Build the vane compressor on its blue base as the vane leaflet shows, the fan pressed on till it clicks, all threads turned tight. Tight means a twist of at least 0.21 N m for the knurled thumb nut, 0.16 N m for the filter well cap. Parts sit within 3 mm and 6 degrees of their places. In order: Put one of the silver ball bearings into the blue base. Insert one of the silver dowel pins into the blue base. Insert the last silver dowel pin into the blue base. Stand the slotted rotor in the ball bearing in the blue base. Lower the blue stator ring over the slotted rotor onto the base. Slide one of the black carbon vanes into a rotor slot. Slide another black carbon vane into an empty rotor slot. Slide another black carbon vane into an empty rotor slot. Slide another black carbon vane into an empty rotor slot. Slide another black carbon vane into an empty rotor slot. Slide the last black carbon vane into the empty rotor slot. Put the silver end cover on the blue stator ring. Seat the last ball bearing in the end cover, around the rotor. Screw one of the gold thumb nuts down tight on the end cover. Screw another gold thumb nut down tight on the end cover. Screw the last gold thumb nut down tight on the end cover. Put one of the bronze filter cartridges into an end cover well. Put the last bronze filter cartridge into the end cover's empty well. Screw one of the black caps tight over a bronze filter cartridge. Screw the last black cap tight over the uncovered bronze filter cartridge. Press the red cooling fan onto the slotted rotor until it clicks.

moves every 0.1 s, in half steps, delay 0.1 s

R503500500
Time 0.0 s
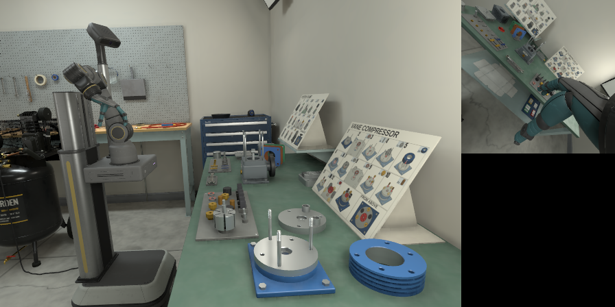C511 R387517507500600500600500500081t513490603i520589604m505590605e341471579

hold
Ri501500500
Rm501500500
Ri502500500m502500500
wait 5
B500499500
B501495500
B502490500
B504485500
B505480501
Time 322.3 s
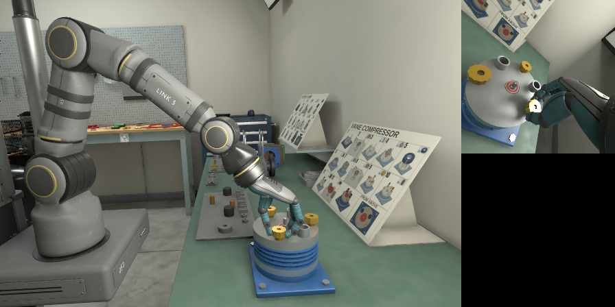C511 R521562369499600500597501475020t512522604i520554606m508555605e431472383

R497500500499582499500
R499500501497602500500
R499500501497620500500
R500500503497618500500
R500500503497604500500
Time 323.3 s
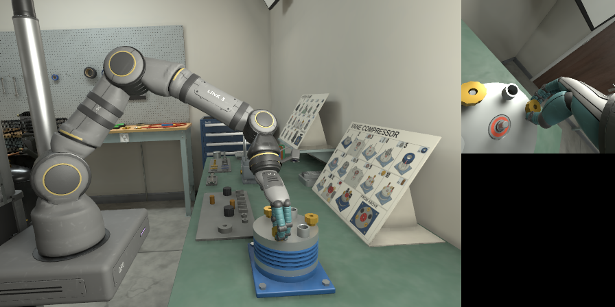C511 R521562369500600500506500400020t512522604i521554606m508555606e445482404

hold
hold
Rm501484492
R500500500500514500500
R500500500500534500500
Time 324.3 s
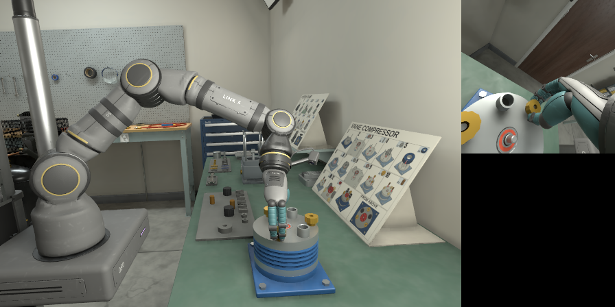C511 R521562369500600500468500405019t508523604i521554606m507555605e453488406

hold
Rt515533485m497481491
hold
R501500499501502501500t512526490i497486495m497485493
Rt504509498i499495499m501495498
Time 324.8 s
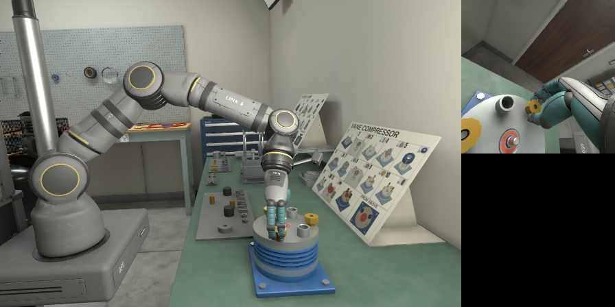C511 R521562369500600500465500406019t510522604i521554606m505554605e454490406

R500500500t497500500i500501500m502500500
Rt497499500m501501500
Ri500502500m501502500
Rt499499499i500502499m501502499
Rt500496499i500506499m501505499
Rt503492500i499510499m500509499
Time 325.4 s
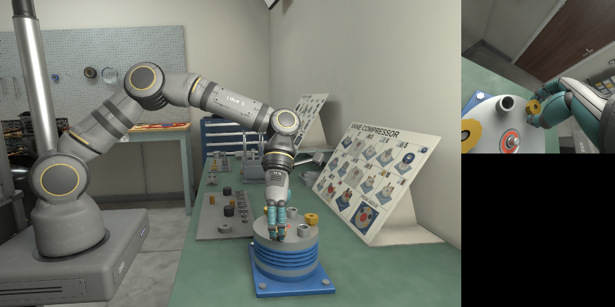C511 R521562369500600500464500407024t508520604i521556606m508557606e455490406

Rt504494501i499508500m498508500
Ri499504500m498504500
Rm498500500
hold
Rt501501500
hold
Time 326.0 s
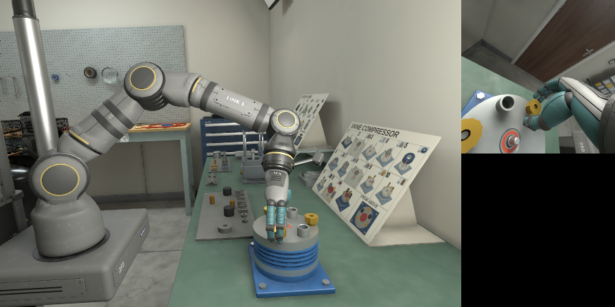C511 R521562369500600500464500407039t512514605i520565605m506565605e455490406

hold
R499474507500498500500
R493452521500494500500t500503500i500498500m500498500
R484446557501484499500t500505500i500495500m500495500
R477460591501474499500
R470478618500466500500t500504500i500496500m500496500
R468490630499464501500t501504499i500499500m500499500
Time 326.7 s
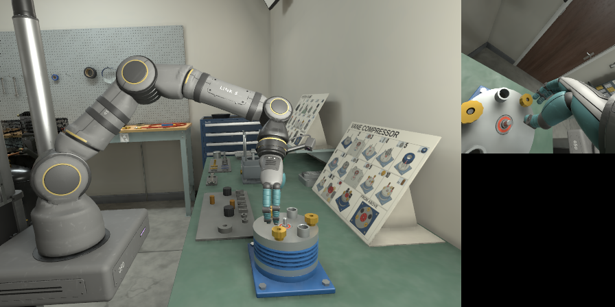C511 R519555376500600501471501404031t512517605i520562605m506561605e449486407

R467498634499462501500t501515496i499494499m499494498
R467500634500462500500t500503499i500499500m500499500
R467500634500462500500t501512497i499493499m499493498
R467500634500462500500t500493502i501501501m500502501
R467500634500462500500m500502501
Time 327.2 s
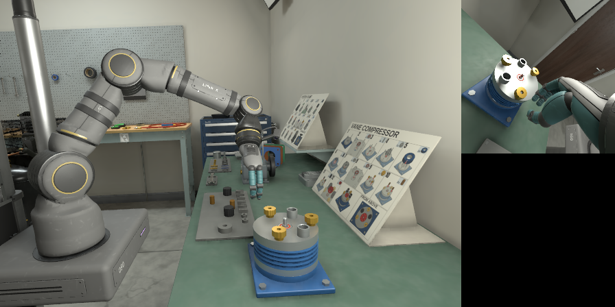C511 R512553404500600500497500400018t513527603i519557605m505557604e438481413

R467500634501462501500
R468498632501462501500
R468500632501462501500i500501500
R466506631500462500500
R466514628500464500500
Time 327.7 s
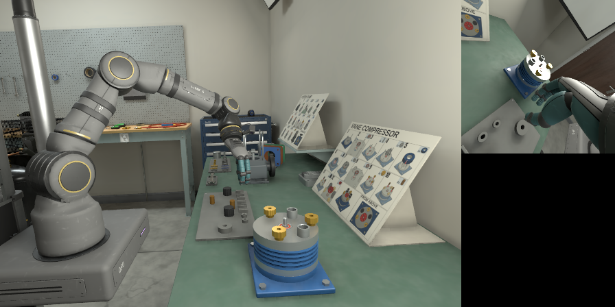C511 R506553429500600500522500402025t513521604i520558606m505559605e433481418

R469534620501466499500
R474554605503470500500
R481576578503478500500
R487590554501484501500
R492590528
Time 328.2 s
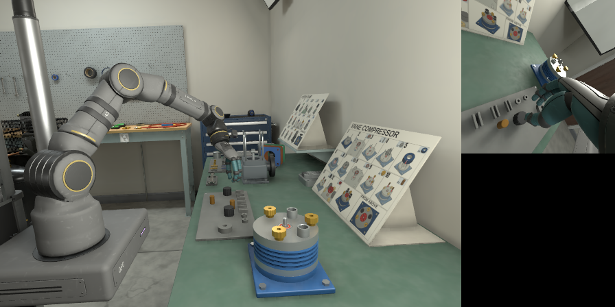C511 R499561456500600500546500411026t513520605i520559605m505559605e431487427

R498578514
R499550504501498499500
hold
hold
hold
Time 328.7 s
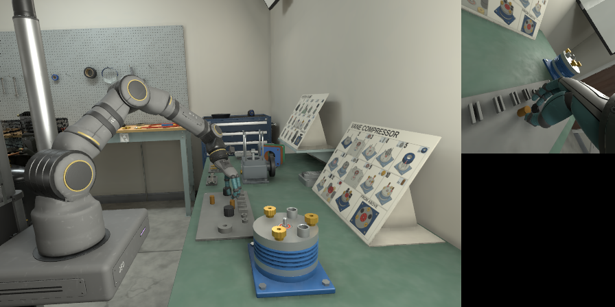C511 R498575460500600500550500413026t513520605i520559605m505559605e433493432

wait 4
R503498497
hold
hold
R501512499
R501524499499500501500
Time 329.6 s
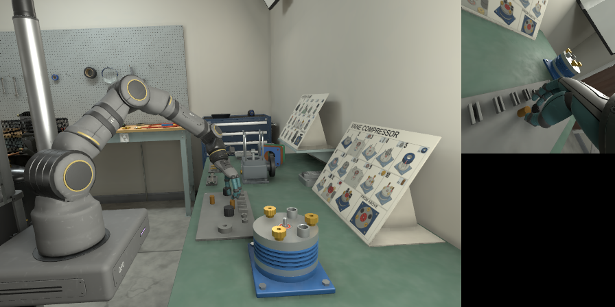C511 R499576460500600500550500414026t513520605i520559605m505559605e433493432

R500534497
R500532497
R500522497
hold
hold
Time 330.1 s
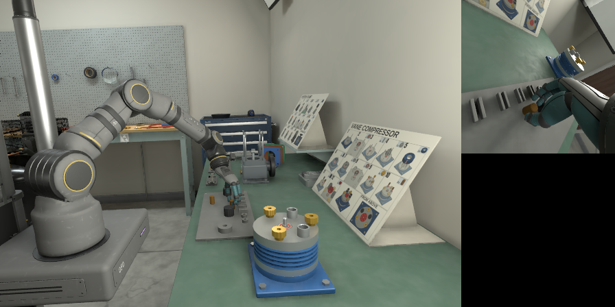C511 R498581460500600499550500414026t513520605i520559605m505559605e434496434

hold
Rt500505500i500494500m500495500
hold
Rt500505500i500494500m500495500
Rt500505500i500494500m500495500
Rt500504500i500494500m500495500
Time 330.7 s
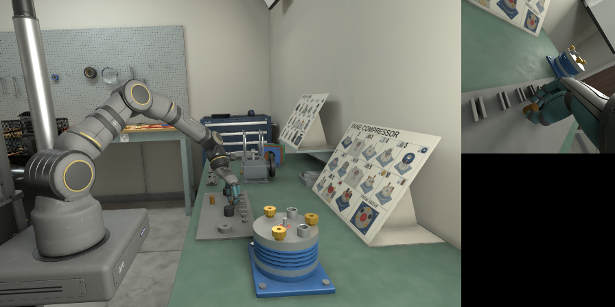C511 R499581460500600500550500414016t513525605i520553606m505554605e434496434

Rt499504500i500494500m500495500
Rt500501500i499498500m500499500
Rt500506498i499497499m500499499
Rt501510497i499496498m500497498
Rt501511497i499495498m500496498
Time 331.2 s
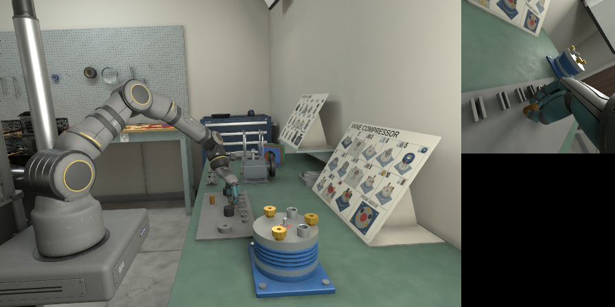C511 R499581460500600500550500414011t513526605i520549606m505551605e434496434

Rt501511497i499494498m500495498
hold
hold
R501474499
R503446494
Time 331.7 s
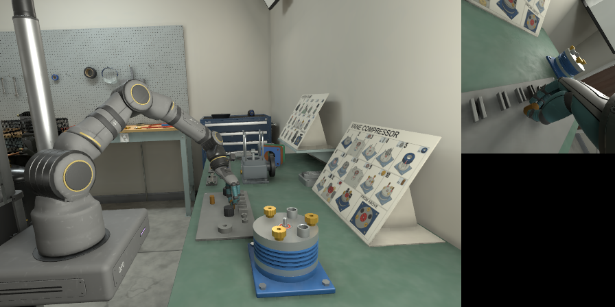C511 R499581460500600499550500414010t513528605i521549606m506551605e434496434

R507410484
R511390469
R521386446
R531394424
R539412404
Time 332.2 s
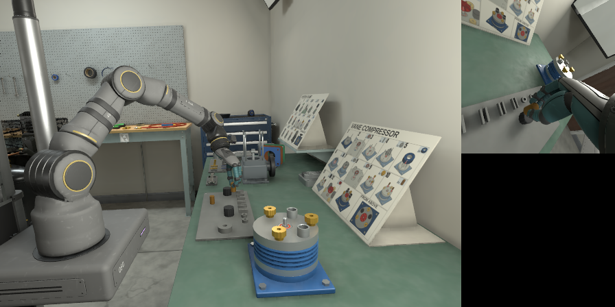C511 R501563455500600500550500414010t513528605i521549606m506551605e432488428

R544430390
R546450379
R549466373
R552480370t502510497
R550488369
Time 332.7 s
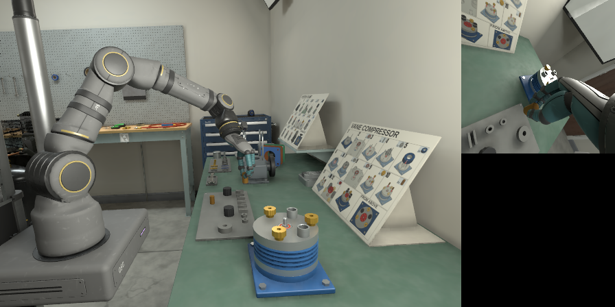C511 R510550432500600500550500414010t513528605i521549606m506551605e431479415

R550494369
R550498369
R552498367
R552498367
R552498367
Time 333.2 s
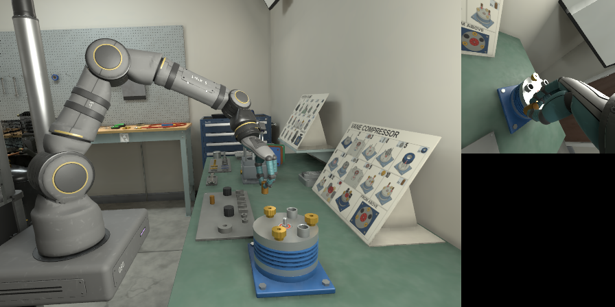C511 R521549405499600500550500413010t513528605i521549606m506551605e433476407

R550500369
R552500370
R549502376
R538512399
R527524429
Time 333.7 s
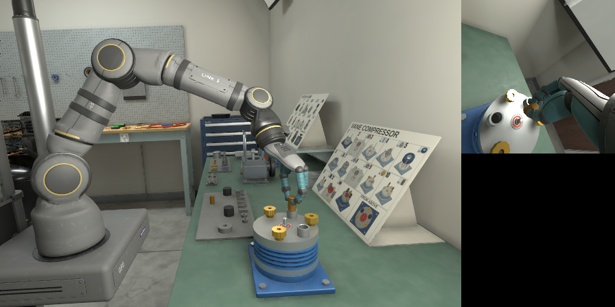C511 R530549380499600500550500413010t513528605i521549606m506551605e440478402

R515522461
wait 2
R500500500
hold
R500500500
hold
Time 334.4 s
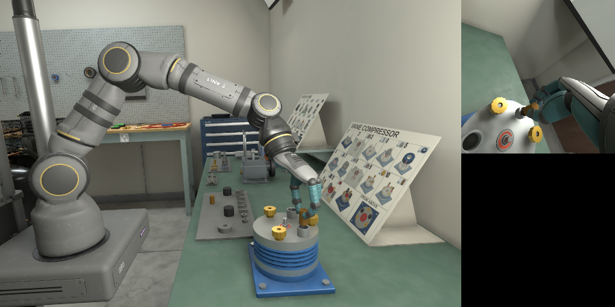C511 R534553371500600499550500413010t513528605i521549606m506551605e445480400

hold
R500504500500500497500
R500508500
R500510500500500497500
R500512500
R500516500
R500522500
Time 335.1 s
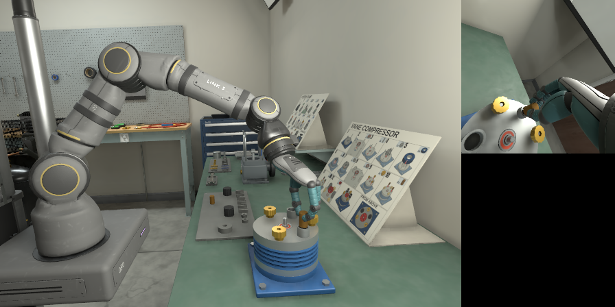C511 R534554371501600499550499413010t513528605i521549606m506551605e445480401

R501522499
R500520497
hold
R499506499
hold
